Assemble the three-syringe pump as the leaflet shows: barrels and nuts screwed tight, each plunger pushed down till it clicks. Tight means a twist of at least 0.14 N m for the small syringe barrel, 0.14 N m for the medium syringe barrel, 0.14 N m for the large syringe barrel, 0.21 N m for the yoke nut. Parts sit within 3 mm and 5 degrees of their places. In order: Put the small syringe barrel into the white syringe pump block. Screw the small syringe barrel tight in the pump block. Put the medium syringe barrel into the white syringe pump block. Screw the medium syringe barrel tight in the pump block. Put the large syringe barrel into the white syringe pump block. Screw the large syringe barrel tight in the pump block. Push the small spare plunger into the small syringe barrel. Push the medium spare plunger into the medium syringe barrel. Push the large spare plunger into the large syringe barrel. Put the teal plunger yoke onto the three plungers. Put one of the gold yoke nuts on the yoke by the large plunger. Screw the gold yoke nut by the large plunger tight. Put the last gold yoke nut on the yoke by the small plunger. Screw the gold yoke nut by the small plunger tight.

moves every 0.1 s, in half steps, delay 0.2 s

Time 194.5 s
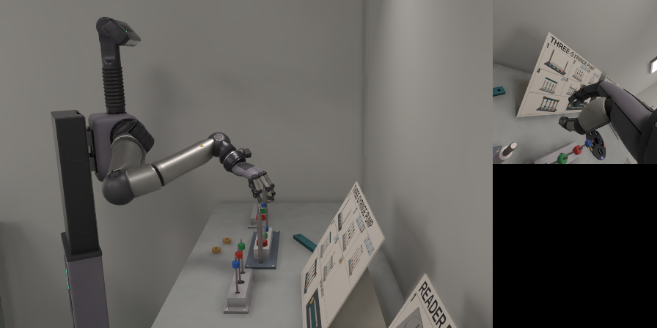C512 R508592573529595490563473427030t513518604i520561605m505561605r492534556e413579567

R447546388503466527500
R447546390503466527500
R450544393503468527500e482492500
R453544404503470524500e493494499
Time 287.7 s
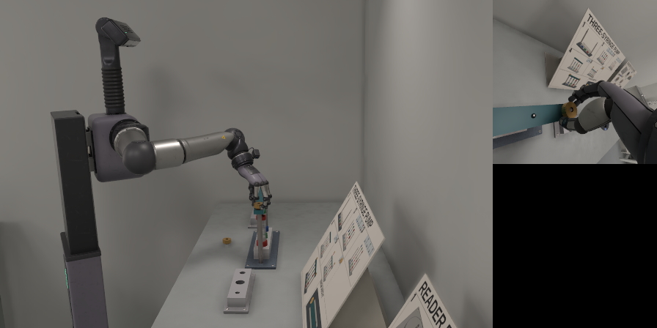C512 R506601594499600500569501427030t512518604i520561605m505561605r492534555e428558566

R502496501501366496500
R503496500501368496500
R503496500501368496500
R502498501500364497500
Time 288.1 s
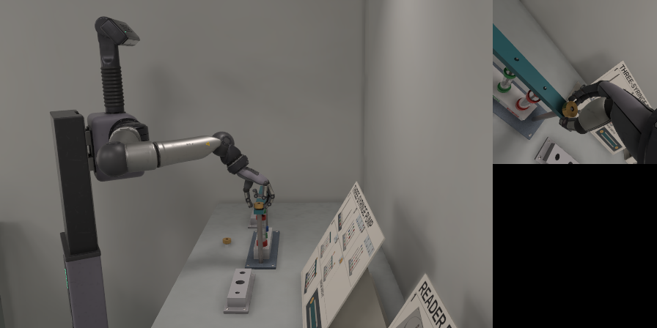C512 R505601594498600500600502498030t512518604i520561605m505561605r492534555e414558564

R503496503501360498500
R502496504501356498500
R502496504503354497500
R500496506503354497500
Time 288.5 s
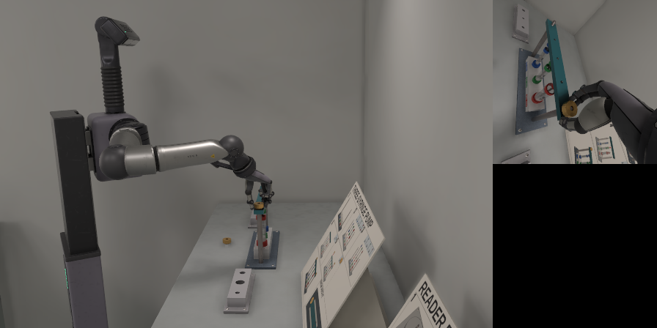C512 R505601594498600499574502567030t512518604i520561605m505561605r492534555e418560564

R499496504503358497500t501505500i500497500m500495500
R500496506501378498500i500496500
R500496503502408501500t500505500i500496500m500495500
R499498502500464500500t500499500i500496500m500494500
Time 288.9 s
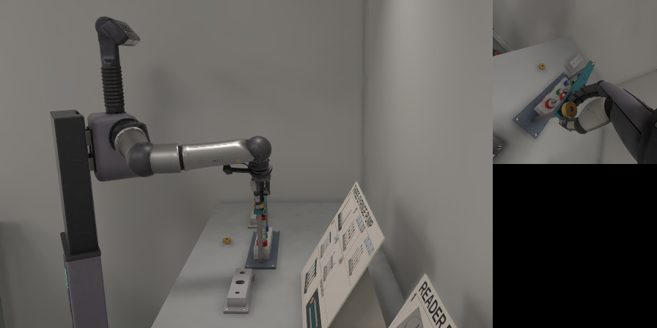C512 R506601594500600499501501600029t512519604i520561605m505560605r492534555e435559569

R497498503500518500500i500496501m500499500
R496498502498574499500t500504499i500499500m500498499
R497500500500610500500t500511498i499499499m500497498r500500499
R498500499500632500500t501514497i499497499m500495498r500500497
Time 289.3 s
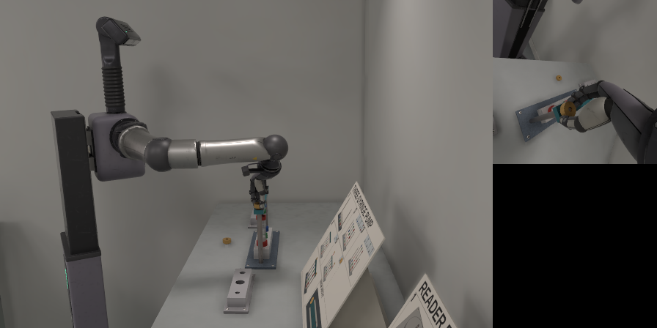C512 R506600594500600500469500595024t513519605i520556606m505555606r492534555e442558572

R499498502500642500500t502513497i499495499m500494498e390512468
R499498502501644498500i499494498m500493497
R499498502501644498500r500500498
R499498502501640498500t503512497r500500498
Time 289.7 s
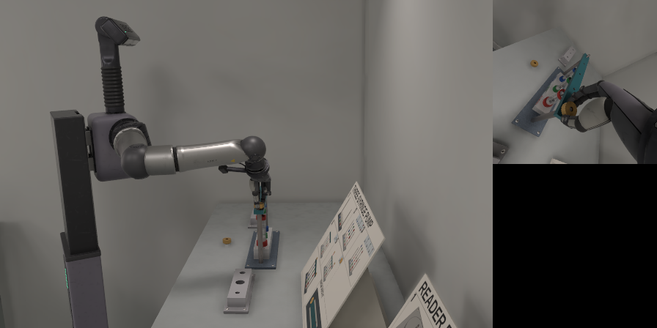C512 R506601594499600499536501593021t512523604i520557606m505556606r492534553e427561566

R500498503501636498500r500500498
R499498504500632497500
R499498504500630497500r500500498e508494499
R500498503500634497500
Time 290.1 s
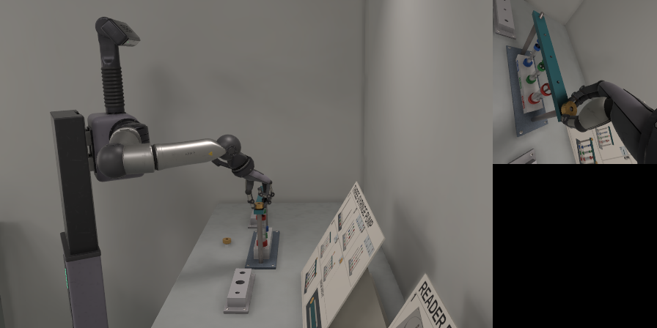C512 R505601594498600499592502539021t513523604i520557605m506556605r492534550e414558564

R500498503498638496500
R500498503497644497500m499492498r500501499
R502498501497646497500t502511497
R502496501496632499500t501505499i500497500m500497499
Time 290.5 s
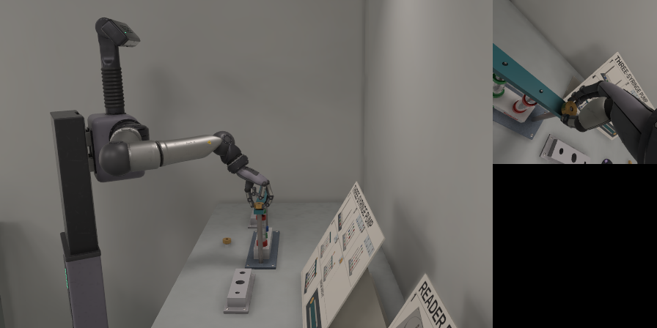C512 R505601594499600501594502465021t513523604i520557605m506556605r492534549e418557564

R502496501496608499500t499500500i500501500m501501500r500499501
R499496502497574500500t500499500i500502500m501502500
R499498502497542500500t501498500i500504500m500503500
Rm500503500
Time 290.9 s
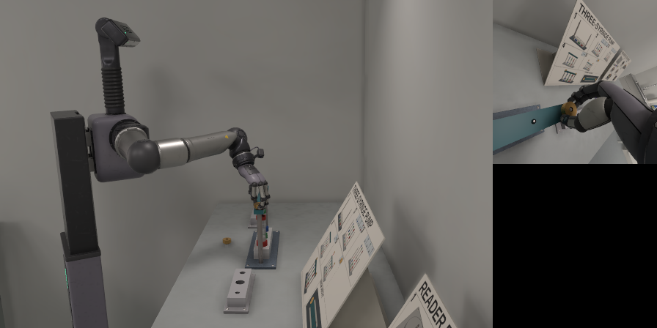C512 R506601594500600501545501411023t512522605i520557605m505557605r492534548e435558568

Ri500501500
Ri500499500
hold
R499498502500494500500
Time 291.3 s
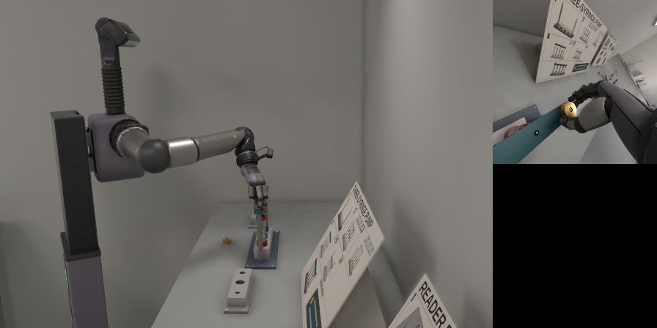C512 R506601594501600500527500404028t513519605i520560605m506560605r492534549e439558570

R499498502500474500500
R499498502500448500500
R499500502500412500500
R499500502500384500500e403496469
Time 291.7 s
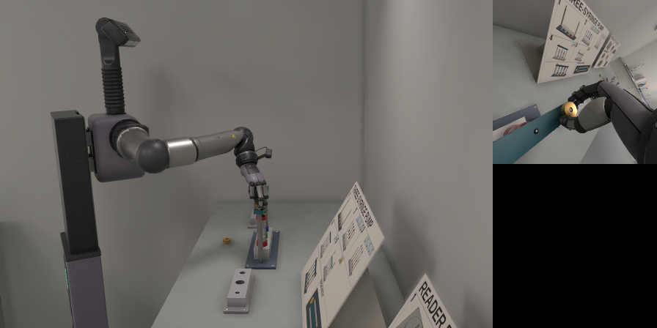C512 R506601594500600500535500406028t513519605i520559605m506560606r492534549e438558570

R499498502500366500500t500499500i500501500r500500502
R497496503500360500500r500500503
R497496503501362498500
R499496502500364497500r500500503
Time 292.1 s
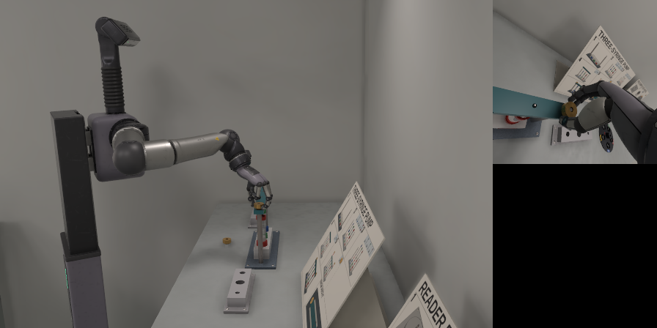C512 R506601594499600500584501446028t513519605i520560605m506560606r492533550e425558565

R502496501501368496500r500500503
R503498500501368496500
R503498500503366497500
R504498501503362497500
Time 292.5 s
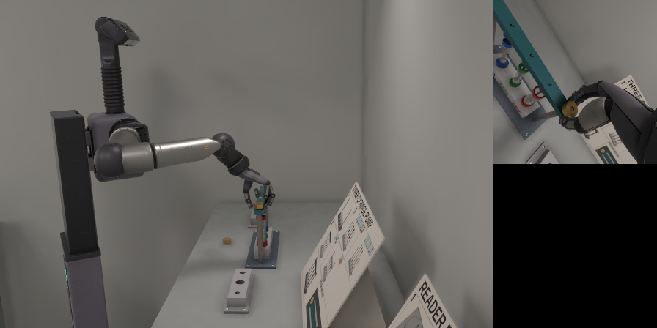C512 R505601594498600500598502520029t513519605i520560605m506561606r492533554e413558564

R502496504503358497500
R500496506503354497500r500500501
R500496506503354497500
R500496506501354498500t500502500i500499500m500498500
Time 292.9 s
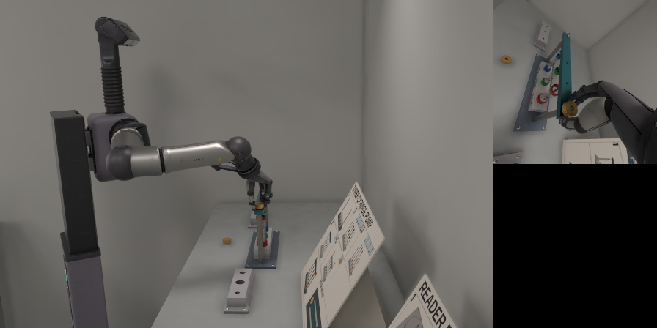C512 R505601594499600500555501583029t513519605i520560605m506561606r492533554e420561565

R502496504501372498500t500505500i500496500m500494500
R500496503501396498500
R499498502500446500500t499502500i500496500m500494500
R497498503500502500500t499499499m500500499
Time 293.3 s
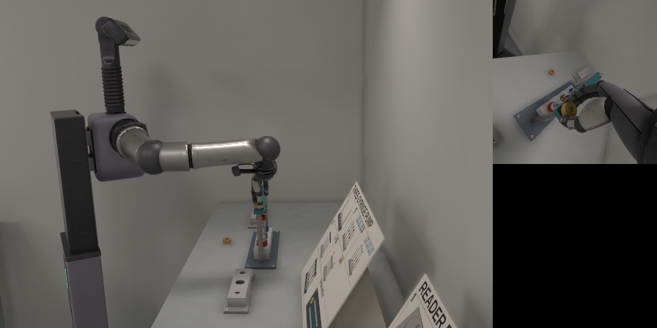C512 R506601594500600500480500598024t513521605i520558605m506557606r492533555e438559570

R497498500498558499500t500506499m500497499
R497498500498602499500t501512497i499497499m499496498r500500498
R497498500500628500500t502516497i499496499m499493498
R499498502500640500500t502513496i499495498r500500497e387512466
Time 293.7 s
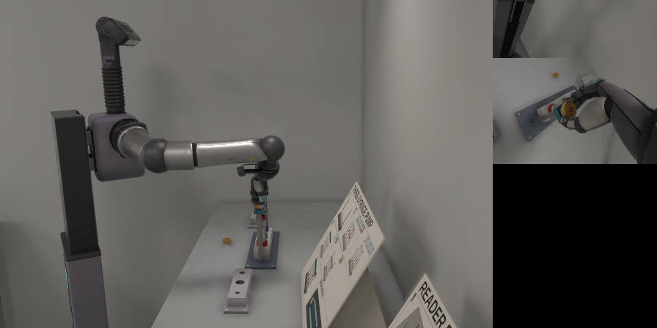C512 R506601594500600500483500598023t512521604i520556605m506556606r492533555e441558571

R497498503501644498500t502513497i499494498m500492497
R499498504501644498500t502512497r500500498
R500496503501640498500i499494499r500500498
R500496503501636498500
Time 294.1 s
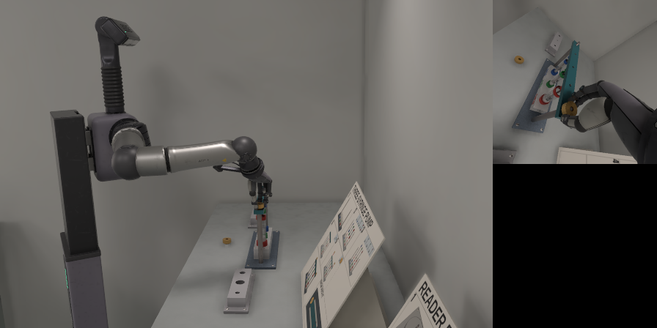C512 R505601594499600499558501582021t512523604i520556605m505556605r492534552e424560565

R499498504500632497500r500500498
R499498504500632497500e498492499
R500498503500634497500r500500498
R500498503500638497500
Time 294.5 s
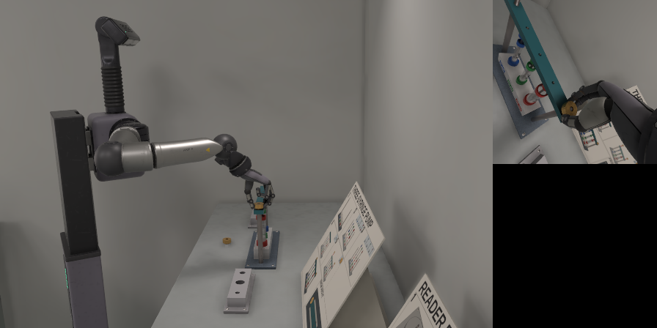C512 R505601594498600499598502518021t512523604i520556605m505556605r492534550e413557564

R502496501500642497500
R502496501497644497500t503512497r500501499
R502496501496638499500
R500496503496616499500
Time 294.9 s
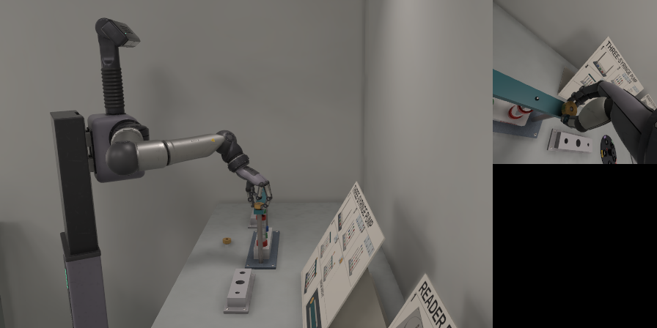C512 R505601594499600501583501444021t512523604i520556605m505556605r492534548e420557565

R499496502497588500500
R499496502497552500500t504513497r500501499
hold
hold
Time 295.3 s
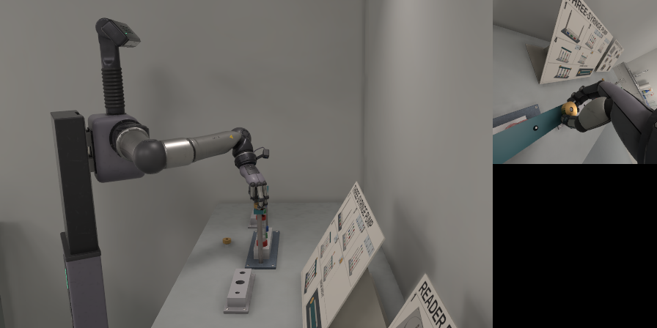C512 R506601594501600500534500406021t512522604i520556605m505556605r492535548e436558569

hold
hold
Rt502508498i499497499m500496499
Rt500501500i500499500m500499500
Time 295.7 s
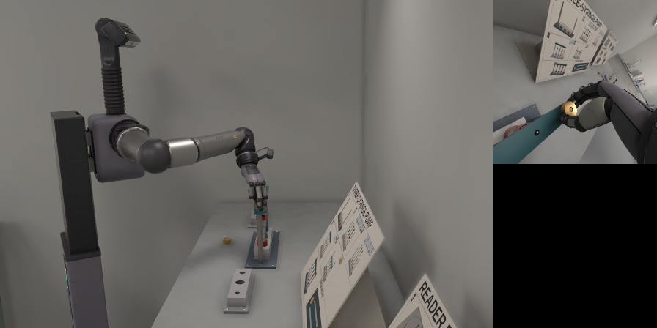C512 R505601594500600500527500404021t513522605i520556605m505555605r492535547e439558570

Rt500499500i500501500m500501500
Rt500498500i500503500m500502500
Rt500497500i500504500m500504500
Rt500497500
Rr500500501
Rt500499500r500499504
R499500502500492500500
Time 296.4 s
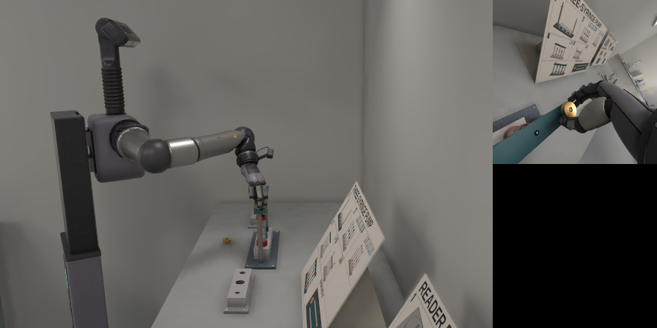C512 R506601594500600500527500404029t513518605i520560605m505560606r492535547e439558570

R499500502500472500500m500501499r500499505
R499500502500442500500r500499505
R499498502500408500500
R499498502500382500500e399494470
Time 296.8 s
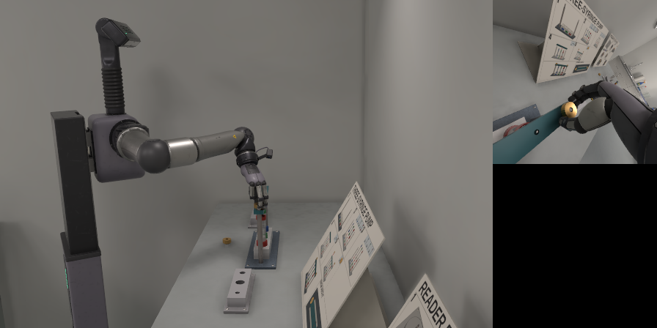C512 R506601594500600500532500405030t513517605i520561605m505560606r492534551e438558570

R499498502500368500500r500500501
R497498503500364500500
R497498503501364498500
R499496502501366498500
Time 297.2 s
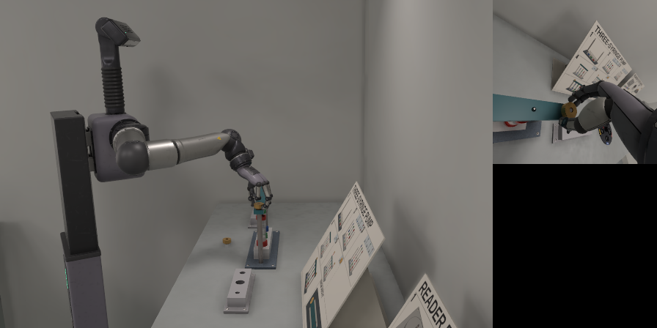C512 R506601594499600500580501439031t513517605i520561605m505561605r492534555e424558565

R503496500503366497500
R503494500501372496500t500506500i500495500m500496500
R504494501501388496500
R503496503501418496500t500506500i500495500m500496500
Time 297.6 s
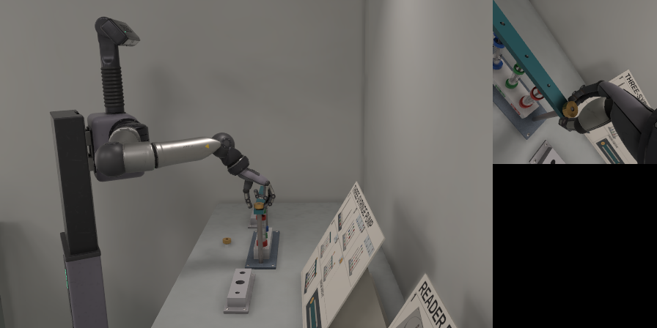C512 R505601594498600500599502512031t513517605i520561605m505561605r492534555e413558564

R502496504500470497500t500501500i500499500m500495501
R500498503501522498500m500496500
R497500503500570500500m500495500
R497500503500602500500t500508498i499496499m500499499
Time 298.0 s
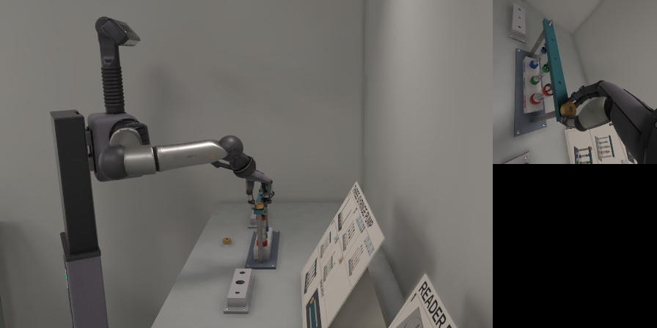C512 R506601594500600500581500558023t513521605i520557606m505557605r492534555e416560564

R497500503500620500500t502513497i499494499m500496498r500500498
R500498503498628499500t502516496i499492498m500493497
R502496501498634499500t503512497i499493498m500492497r500500497
R503496500498638499500t505509498
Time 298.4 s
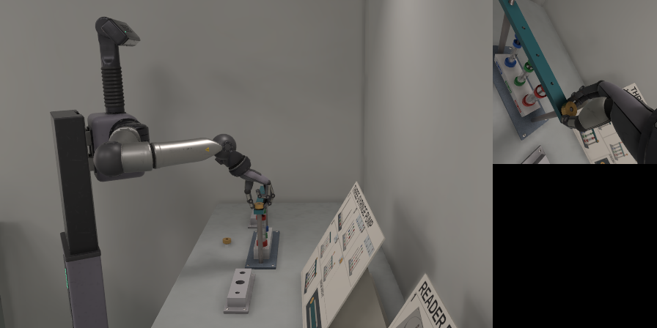C512 R505601594499600500599501514021t512523605i520556606m505557606r492534555e413557564

R502496501498640496500t508511497r500500498
R502496504498640496500t509513497i498492498r500500498
R500496506497624497500t508514496r500500498
R503496505498600499500t509514496r500500498
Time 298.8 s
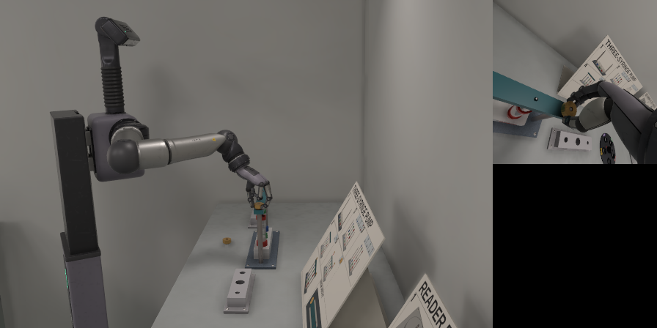C512 R505601594498600501581502442020t509523604i521556605m506555605r492534552e423556565

R505496507498566499500t511514496r500500498
Rt513513497i498492498m499497499r500501498
hold
R505498504
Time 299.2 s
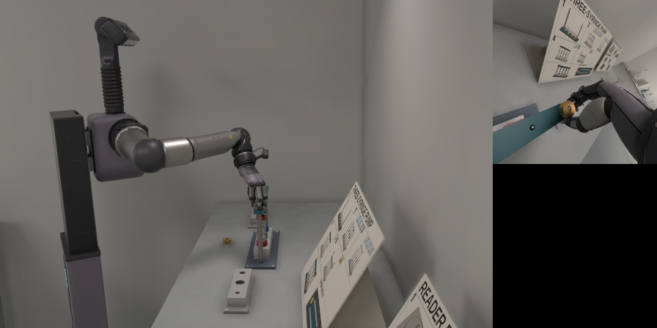C512 R505601594500600500534500406017t506524604i521555605m505552604r492534549e437557569

hold
Rr500501499
R500500503500500500500
hold
hold
